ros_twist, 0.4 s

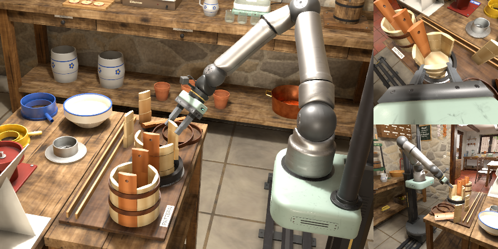R 492 -83 173, 50 50 -71, 71 -70 0, 53. Base. Camera 187 1356 1042, 15 -85 -50, -98 -20 4

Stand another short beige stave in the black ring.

twist: {linear: {x: 0.001, y: 0.000, z: -0.031}, angular: {x: 0.02, y: 0.01, z: 0.00}}
gripper: {position: 0.043}
cmd_vel: {linear: {x: 0.000, y: 0.000}, angular: {z: 0.000}}
